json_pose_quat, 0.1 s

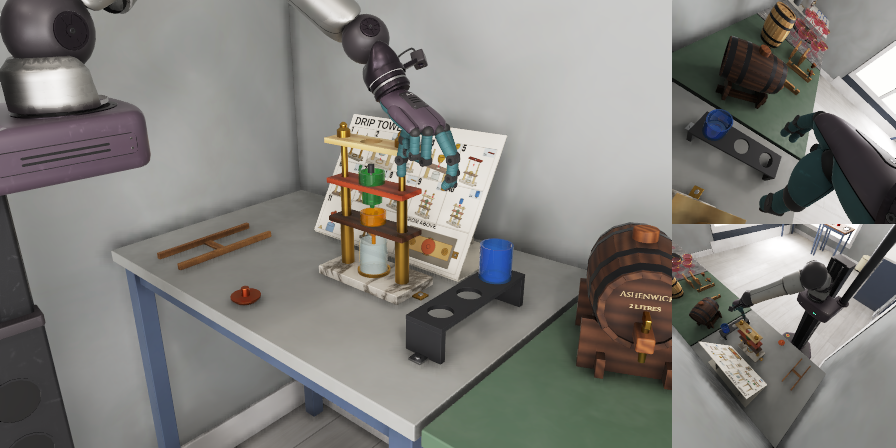R 512 -270 260, -1 0 -100, 6 -100 0, 82, tips 15 -2 124, 24 95 126, 6 95 126, -10 41 66, -22 39 60. Base. Camera -166 -886 526, 58 73 -36, 77 -64 -4
{"arm": {"position": [0.512, -0.270, 0.260], "rotation": [0.001, -1.000, -0.029, 0.003], "gripper": 0.082, "thumb": [0.015, -0.002, 0.124], "index": [0.024, 0.095, 0.126], "middle": [0.006, 0.095, 0.126], "ring": [-0.010, 0.041, 0.066], "little": [-0.022, 0.039, 0.060]}, "base": [0.000, 0.000, 0.000]}

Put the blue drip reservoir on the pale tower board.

{"arm": {"position": [0.548, -0.294, 0.226], "rotation": [0.001, -0.992, -0.129, -0.001], "gripper": 0.083, "thumb": [0.015, -0.002, 0.125], "index": [0.023, 0.096, 0.126], "middle": [0.006, 0.096, 0.126], "ring": [-0.010, 0.040, 0.065], "little": [-0.021, 0.039, 0.060]}}
